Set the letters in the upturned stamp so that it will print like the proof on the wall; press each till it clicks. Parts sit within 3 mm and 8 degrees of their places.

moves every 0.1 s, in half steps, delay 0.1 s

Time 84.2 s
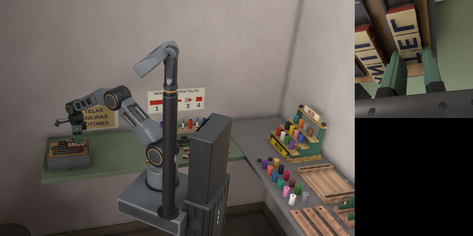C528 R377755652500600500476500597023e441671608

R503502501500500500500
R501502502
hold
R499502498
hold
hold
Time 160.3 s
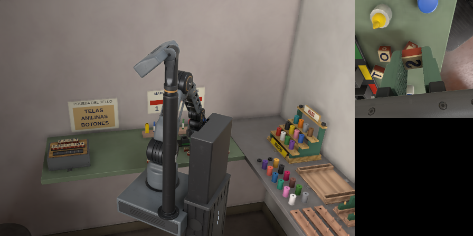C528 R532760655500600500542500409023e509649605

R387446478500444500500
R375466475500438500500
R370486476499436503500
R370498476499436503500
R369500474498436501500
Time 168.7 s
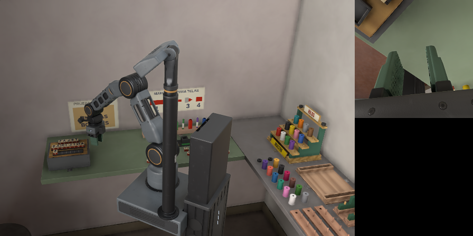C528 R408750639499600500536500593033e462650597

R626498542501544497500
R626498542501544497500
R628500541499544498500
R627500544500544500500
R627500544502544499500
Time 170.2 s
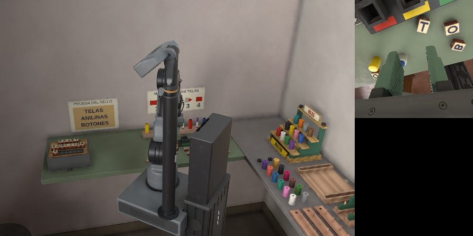C528 R508752670499600500600501501033e498647607

R630532545499544498500
R630536545499544498500
R630536545501544497500
R629538543501544497500
R629536543502542499500
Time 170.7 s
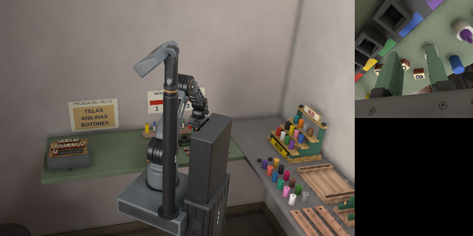C528 R542760681500600500593500462033e514659620

R623534542500540500500
R604530536500534500500
R582526528501528497500
R551518518501518497500
R526512511
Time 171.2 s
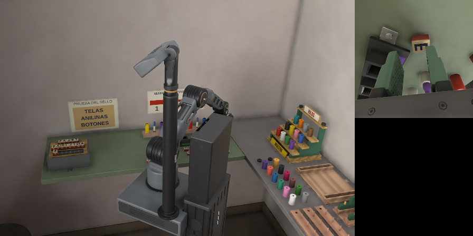C528 R570768690499600500575500434033e530677628

R510506506500502500500
hold
hold
hold
R500512500
R500522500
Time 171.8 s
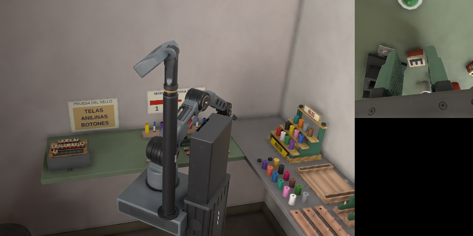C528 R574769691500600500573500431033e532681629

R500528500
R500524500502500499467
R500518500
R500510500
hold
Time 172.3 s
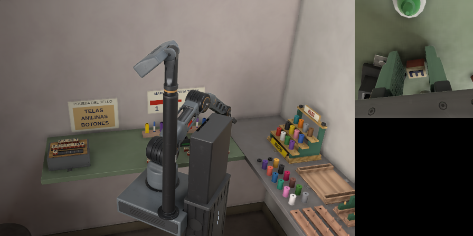C528 R574775691500600500573500431027e533684630

hold
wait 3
R499490498
R495474498
R484450495
R465434490498502501500
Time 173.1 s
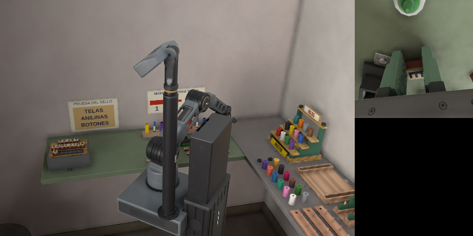C528 R573773691500600500573500431023e532682630

R437420480498504501500
R410420470498508501500
R388428463500510500500
R378442460500510500500
R372464459498510501500
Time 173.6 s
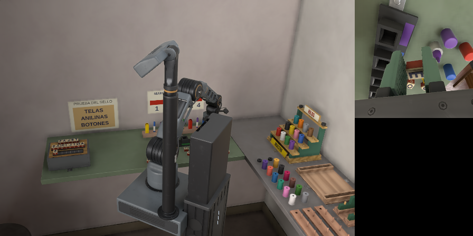C528 R555754686500600500569500428023e520663621

R372484459498510501500
R372496459498510501500
R372500459498510501500
R372500459498510501500
R372500459498510501500
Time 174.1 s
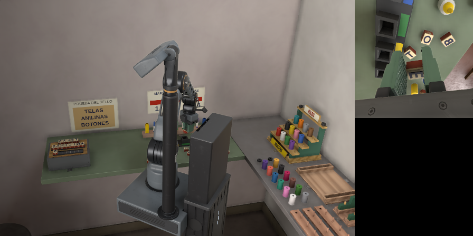C528 R522749675501600500563500422023e503649609

R372500459501510502500
R372500459501510502500
R371500457498510501500
R372500459498510501500
R372502459500510500500
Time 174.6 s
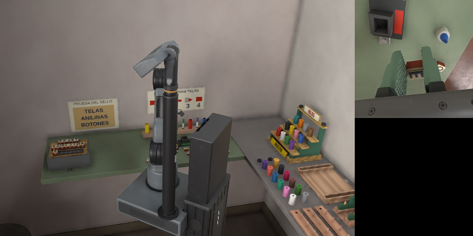C528 R489749664501600500555500417023e491644600

R372500459501510502500
R372500459499510503500
R373500460498510501500
R371502461498510501500
R370502460500510500500
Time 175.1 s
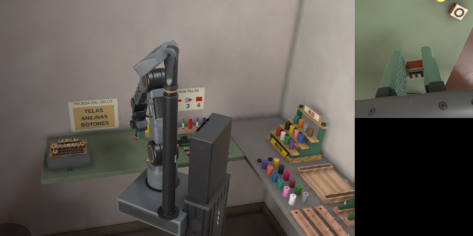C528 R456749653501600500548500412023e482644596

R370500460501510502500
R370500460499510503500
R370502460498510501500
R370502460498510501500
R370500460501510502500
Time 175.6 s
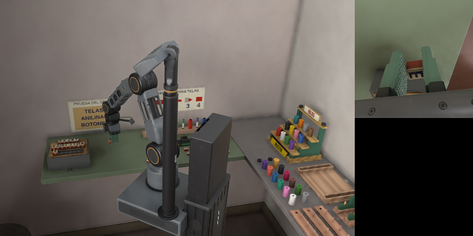C528 R422749643501600500540500408023e469647596

R370500460501510502500
R370502460498510501500
R370502460498510501500
R370502460500510500500
R376504461501510502500
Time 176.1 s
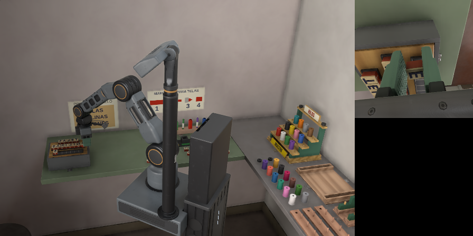C528 R389749632500600500532500405023e451655596

R395506467501508502500
R419504474499506503500
R448504485498504501500
R473504492
R490502499500502500500
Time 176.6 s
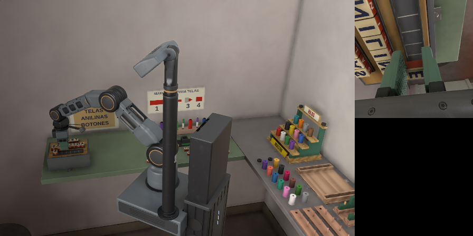C528 R365750625500600500525500403023e437667595

hold
hold
hold
R500506500
R502514499
R500518500500502500500
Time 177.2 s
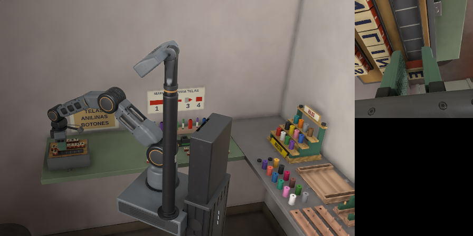C528 R364750625500600500525500403023e436668595

R498516501
R498516501
R500518500
R500522500
R500526500
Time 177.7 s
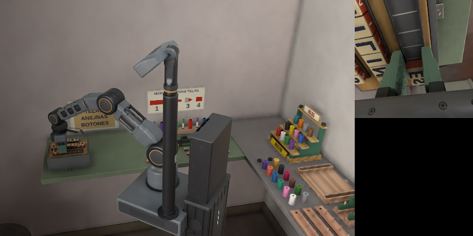C528 R364755624500600500524500403023e435670596

R500532500
R501540502
R501542502
R501538502
R501518502
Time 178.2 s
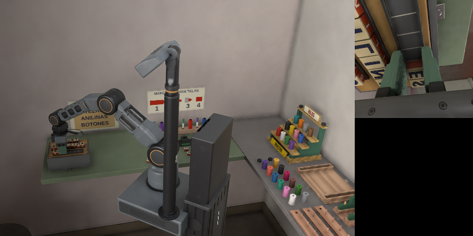C528 R364756624498600501524501403023e435670596

R500500500
R500496500
hold
R501496502
hold
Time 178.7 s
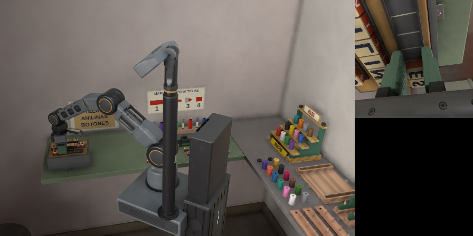C528 R364755624500600500524500403023e435670596

R501498502500500500510
R501502502
R501506502
hold
hold
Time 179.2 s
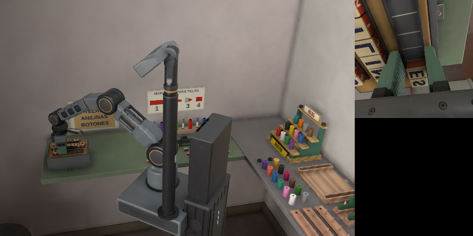C528 R364756625499600500524500403033e435670596

hold
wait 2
R499490498
R500478500
R505470502
R515470503
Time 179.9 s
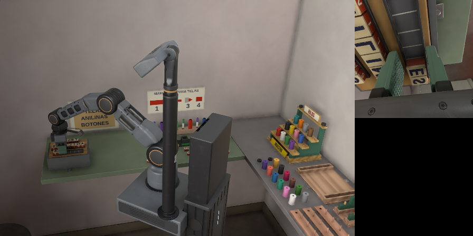C528 R364754624499600500524500403033e435669595

R536480508
R563492511
R592498518
R613498522
R625498525
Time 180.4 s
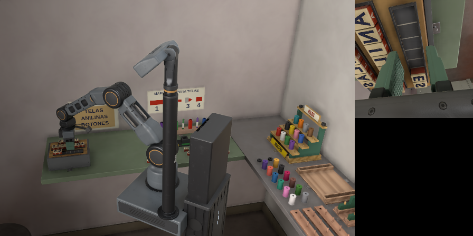C528 R376750627499600500524500403033e444660595

R629498523499502498500
R629500523
R630500524
R628500525
R630500524
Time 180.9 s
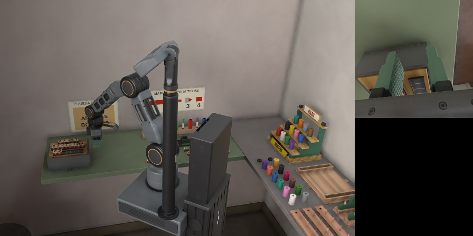C528 R410750633499600500523500403033e464648593

R630500524502502499500
R628498525
R628498525
R630500524499500498500
R630500524
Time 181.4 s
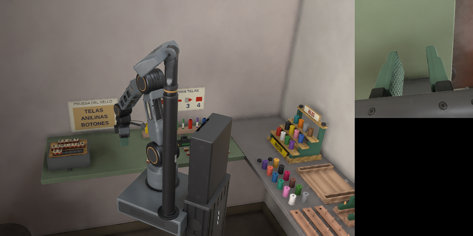C528 R444749639499600500522500402033e480642589

R629500527
R629500527
R629500527502502499500
R629500527
R629500527
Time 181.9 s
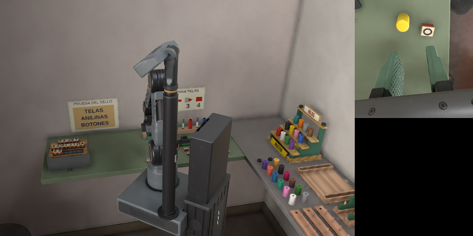C528 R477750645499600500522500402033e490640586

R629502527499500498500
R629504527
R631510526
R631516526501502497500
R632522528
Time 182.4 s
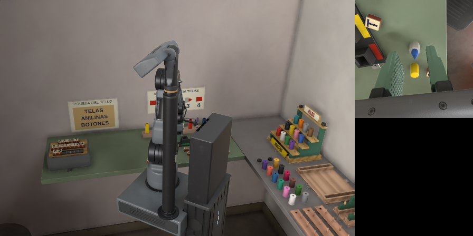C528 R511751651499600500521500402033e498642592

R632528528
R632532528
R634534527
R634536527
R632538528500502500500
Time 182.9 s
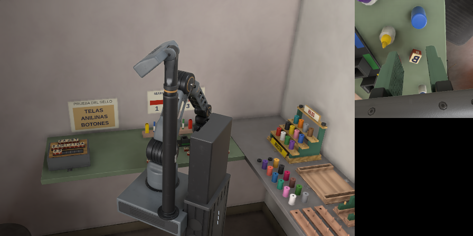C528 R545758657500600500520500402033e513650605

R629536527
R624534525
R606530522
R583526518
R552518512
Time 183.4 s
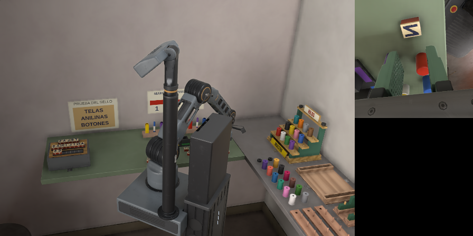C528 R577766663499600499519500402033e532665614

R526512506
R510506501
R504502503502500499500
hold
hold
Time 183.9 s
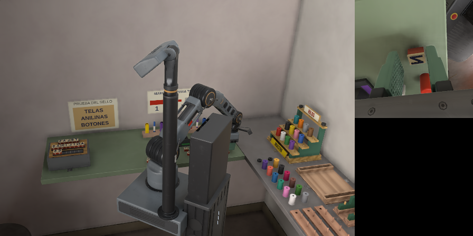C528 R584769665500600500519500402033e536670616

R501510497
R502522495
R501528497
R500526500500500500467
R500516500
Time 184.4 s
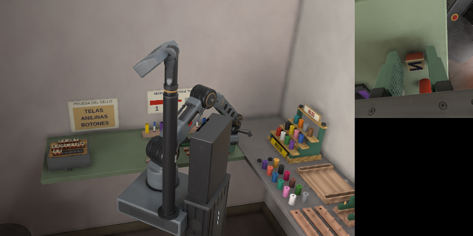C528 R584773664500600500519500402033e538671617

R500510500
hold
hold
hold
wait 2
R498488501
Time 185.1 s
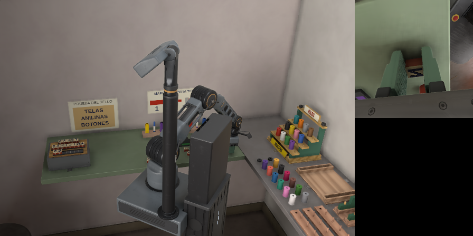C528 R584775664500600500519500402023e538673617

R496472500
R482450496
R464434492
R434424488
R408424482
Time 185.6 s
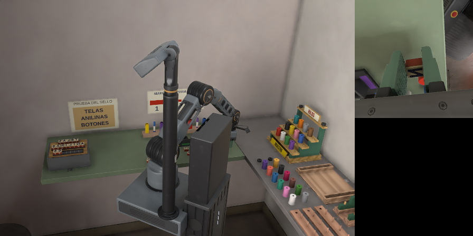C528 R579764663500600500519500402023e534666614

R385430479
R373444476
R368468477498498501500
R368486477
R368496477
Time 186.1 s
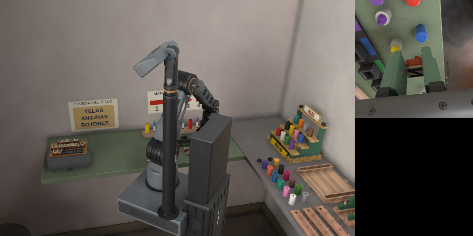C528 R548750658501600500520500402023e514649603

R369498474
R367500475
R368500477
R368500477498498501500
R370500476
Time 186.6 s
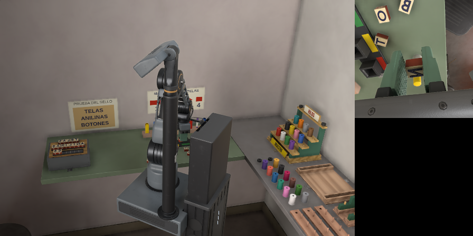C528 R514750652501600500520500402023e499642593

R370502476
R368502477
R368500477501498502500
R368500477
R367500475
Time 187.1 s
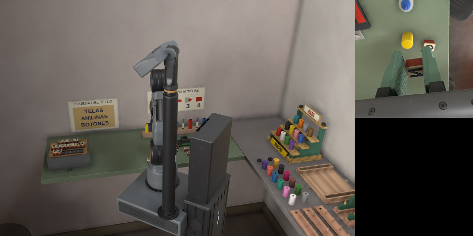C528 R480750646501600500522500402023e491641587

R368500477
R367500478
R367500478498498501500
R366502476
R366502476
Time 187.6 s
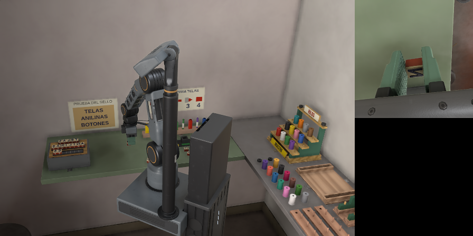C528 R446750639501600500523500403023e482642589

R367502478
R367500478
R366500476
R366502476501498502500
R366502476
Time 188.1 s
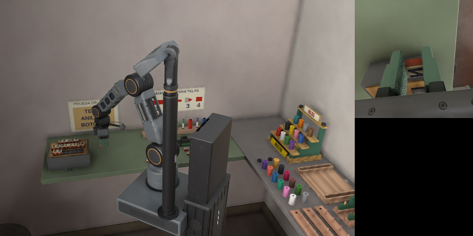C528 R411750633500600500523500403023e466647593

R367502478
R368502477498500501500
R374502478
R392502482
R414502486501498502500
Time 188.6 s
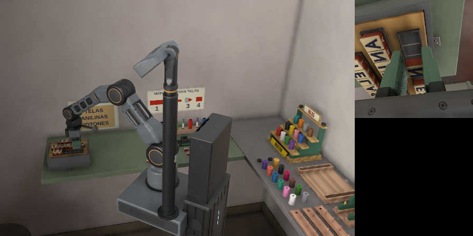C528 R378750627501600500524500403023e447658595

R447502490
R472502495
hold
hold
hold
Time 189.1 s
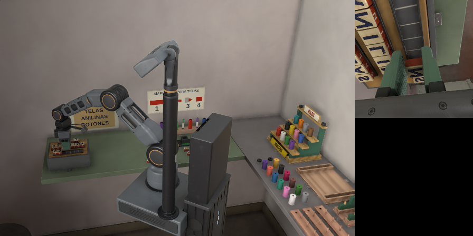C528 R369750626500600500525500403023e439665595

R498506501
R497512499
R497516499
R497518499
R498518501
R500518500
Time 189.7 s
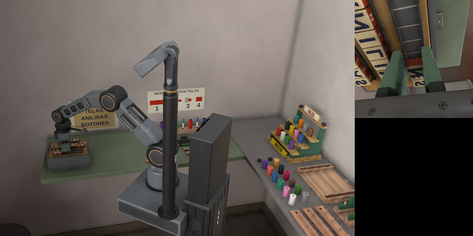C528 R368753626500600500525500403023e438666596

R500520500
R500528500
R498532501
R499538503
R499540503
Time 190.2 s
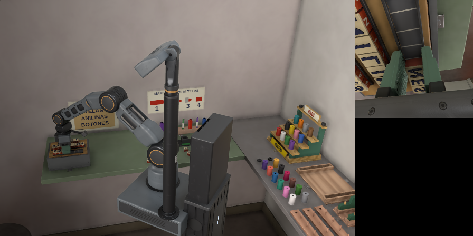C528 R368756625498600500525501403023e437667596

R499538503
R499518503
R500500500
R500494500
R500494500499502498500
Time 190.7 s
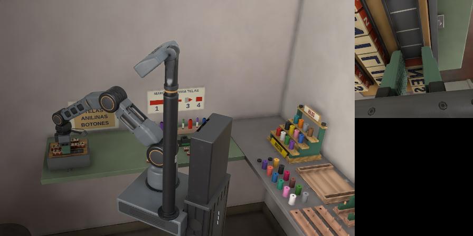C528 R368756625499600500525501403023e438667596

hold
hold
R499502503501500497510
R499504503
R501504502
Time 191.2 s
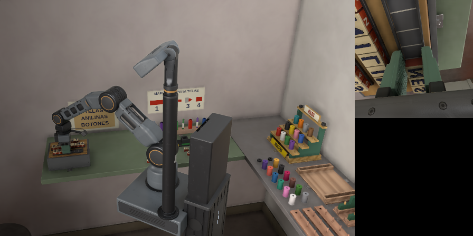C528 R368755625500600500524500403023e437667596

R501504502
R502502499500500500500
hold
hold
hold
R500490500
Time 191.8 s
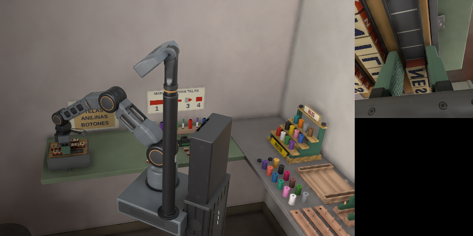C528 R368756626500600500524500403033e437668596

R500478500
R505470502500502500500
R514470504500504500500
R535480510500510500500
R559490516500518500500
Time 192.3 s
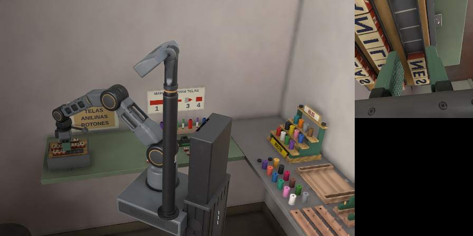C528 R370750626500600500522500403033e439665595

R588498522500528500500
R606500526500532500500
R618500528500534500500
R621500529499536498500
R622498531499538498500
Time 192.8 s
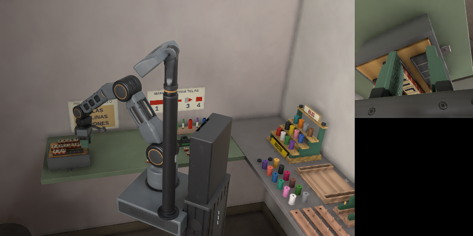C528 R399750633499600500493500400033e457652595

R620498532501536497500
R622500531502536499500
R621500529500536500500
R622500531499538498500
R620500532499536498500
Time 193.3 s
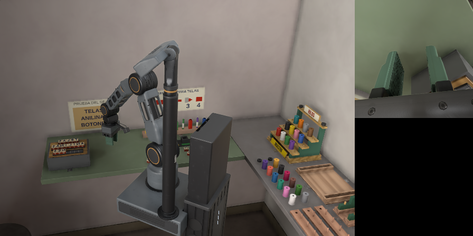C528 R427749640499600500464499407033e471645594

R620502532501536497500
R622504531502536499500
R622510531502536499500
R622516531499536498500
R620522532499536498500
